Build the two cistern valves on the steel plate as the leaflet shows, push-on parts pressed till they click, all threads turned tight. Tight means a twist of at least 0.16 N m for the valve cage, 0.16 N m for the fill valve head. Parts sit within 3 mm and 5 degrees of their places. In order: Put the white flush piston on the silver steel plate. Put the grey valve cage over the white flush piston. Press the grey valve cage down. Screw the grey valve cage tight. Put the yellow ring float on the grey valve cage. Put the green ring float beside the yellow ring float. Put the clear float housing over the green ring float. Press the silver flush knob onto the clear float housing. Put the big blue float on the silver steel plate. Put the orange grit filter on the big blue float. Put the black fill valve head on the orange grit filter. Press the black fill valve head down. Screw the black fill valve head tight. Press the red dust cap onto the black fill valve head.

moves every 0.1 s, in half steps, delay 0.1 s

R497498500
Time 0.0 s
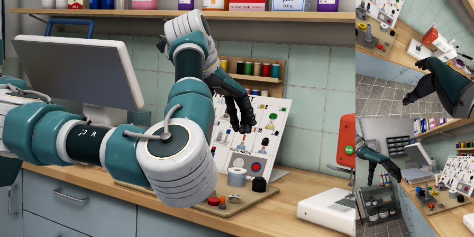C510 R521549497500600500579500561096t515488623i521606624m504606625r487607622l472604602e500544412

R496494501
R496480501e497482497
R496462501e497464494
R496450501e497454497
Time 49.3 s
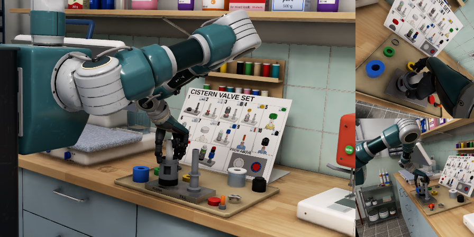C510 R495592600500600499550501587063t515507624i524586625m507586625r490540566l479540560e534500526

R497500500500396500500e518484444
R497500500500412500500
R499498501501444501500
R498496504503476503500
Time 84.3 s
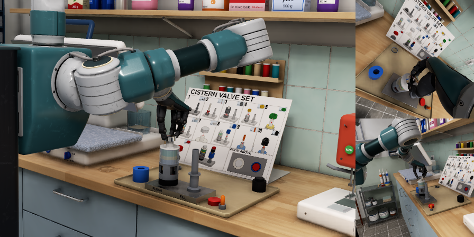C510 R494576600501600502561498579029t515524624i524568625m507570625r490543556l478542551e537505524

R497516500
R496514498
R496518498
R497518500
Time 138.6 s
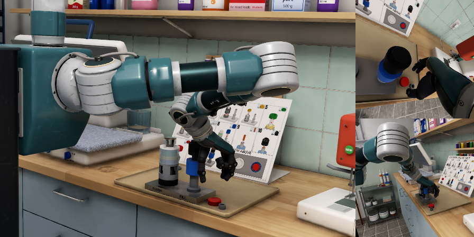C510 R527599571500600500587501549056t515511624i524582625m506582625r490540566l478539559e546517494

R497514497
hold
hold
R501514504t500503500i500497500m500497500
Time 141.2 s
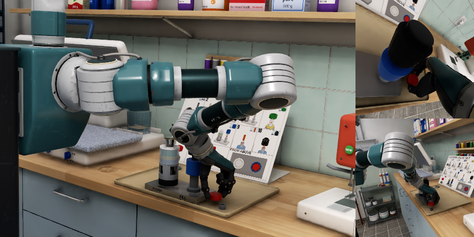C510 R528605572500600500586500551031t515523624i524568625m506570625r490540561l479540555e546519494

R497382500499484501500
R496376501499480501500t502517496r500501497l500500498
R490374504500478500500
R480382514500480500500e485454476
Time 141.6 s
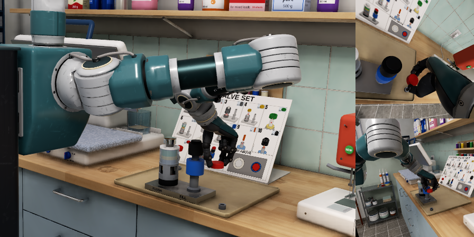C510 R528583572500600500580500560030t515523624i524568625m506570625r490540558l479540553e545511485

R457422539499482499500r500501499l500501499e489452527
R436468561499484499500e494462572
R435500562500490500500e494476580
R448512547500494500500r499501499l500501499
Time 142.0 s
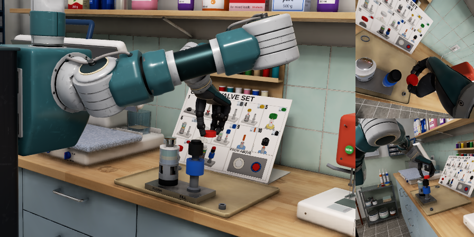C510 R520566579501600500571500571030t515523624i524568625m506569625r490541557l478541552e542502490

R470508523
hold
hold
hold
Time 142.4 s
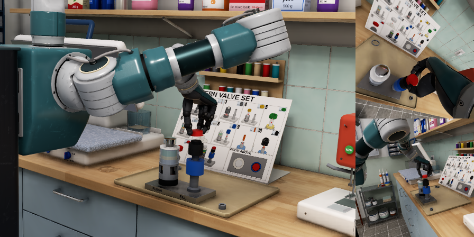C510 R513568586501600500569500573030t515523624i524568625m506569625r490542556l478542551e541500500

R497510500503500500500t502521494i498489497m499490497r500501500
R496516498504500499500t503532489i497484495m499485495
R496516498t504534487i497482494m499484494
R496512498501500499500t504534487m500483494
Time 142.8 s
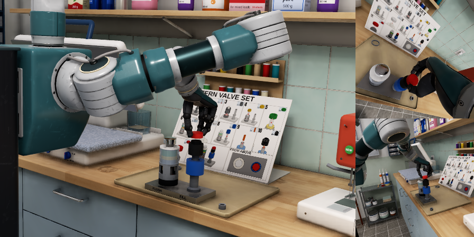C510 R513569585501600501569499572030t516524624i524568625m506569625r490543556l478542551e542501499

R497512500
R497514500i498481494
R497516500
R497516500
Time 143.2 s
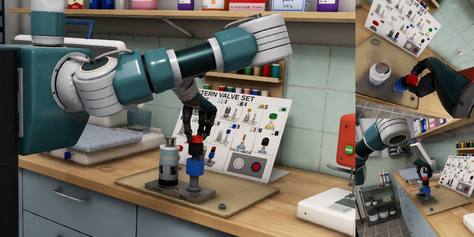C510 R513572585501600502569498572029t516524624i523568625m506569625r490543556l478542551e542502500

R496516498
R497518500
R497518500
hold
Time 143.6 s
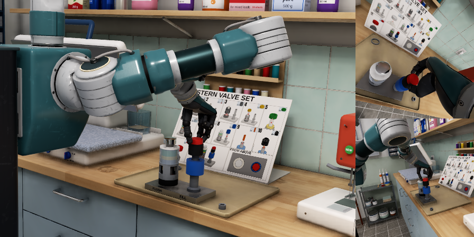C510 R513574585501600503569497572029t516524624i524568625m506569625r490543556l478542551e542504501

R496510498
R496500498
R496494498
R496490498
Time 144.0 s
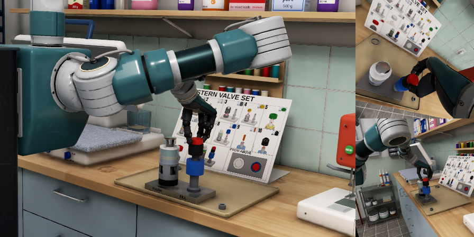C510 R513574585501600502569498572029t516524624i524568625m506569625r490543556l478542551e542503501

Rt502534487
R496492498
hold
hold
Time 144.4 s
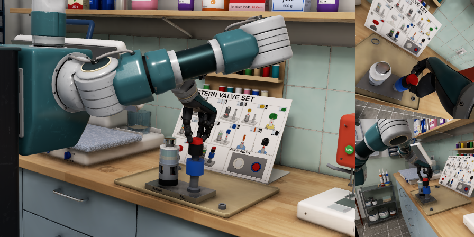C510 R513573585501600502569498572029t516524624i524568625m506569625r490543556l478542551e542503500

Rt501526492i498486496m500486495
R496492498t500509498i499495499m500495499
R496490498t500499500i500501500m500501500
R496484498t500499500i500501500
R496462498t500499500i500501500m500501500
R497444497497500500500t500496500i500503500m500503500r500499501l500499501e493470481
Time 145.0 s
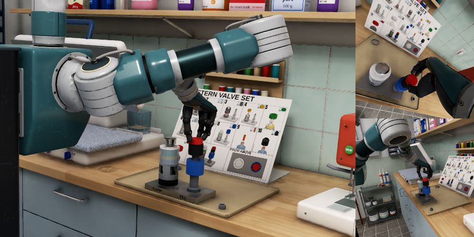C510 R513570585501600502569498573032t516523624i524569626m506570626r490543556l478542551e542501499

R505424485496500501500t500492500i500509500m500509500r500500503
R511416465t499488500i500513499m500513499r500499504l501498505
R521430433499500501500t499485500i500516499m500516499r500498507l501499503
R529450412t500487500i500513500l500499502
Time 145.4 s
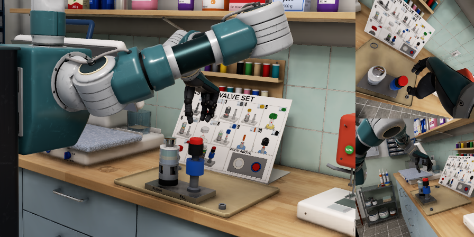C510 R515557582501600501569499573048t515515624i524578625m506579626r490542559l478540553e540496492

R530464405t500492500m500506500r500499505l500499504
R528468410t500497500r500500502
R523474426r500500502l501500504
R517482442
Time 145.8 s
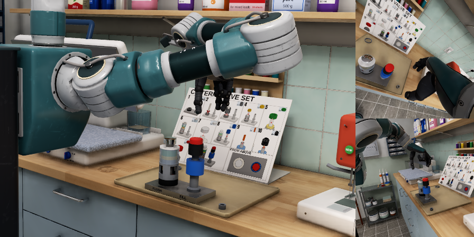C510 R522547562500600501569499573073t515503624i524591625m506590625r490540565l478539558e540504468

R508492470
R500496492
hold
hold
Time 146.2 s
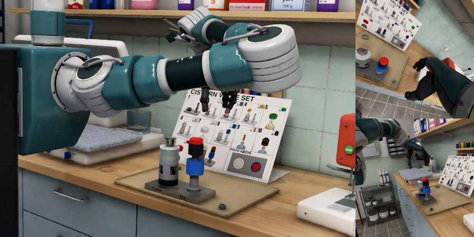C510 R525545555500600501569499573073t515503624i524591625m506590625r490540566l479539560e538509460

hold
hold
hold
hold
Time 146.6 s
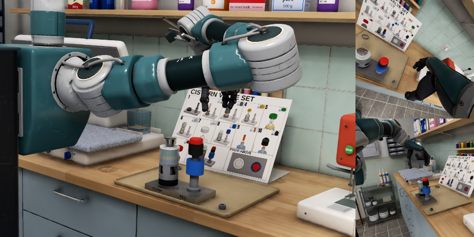C510 R524545555500600500569500573073t515503624i524591625m506590625r490540566l479539560e538509460

hold
hold
hold
hold
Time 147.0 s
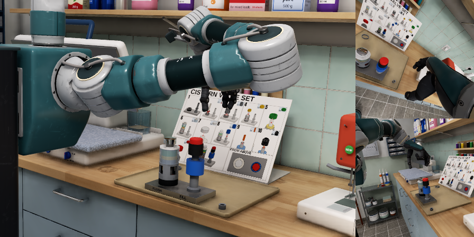C510 R524545555500600500569500573073t515503624i524591625m506590625r490540566l479539560e538509460

done
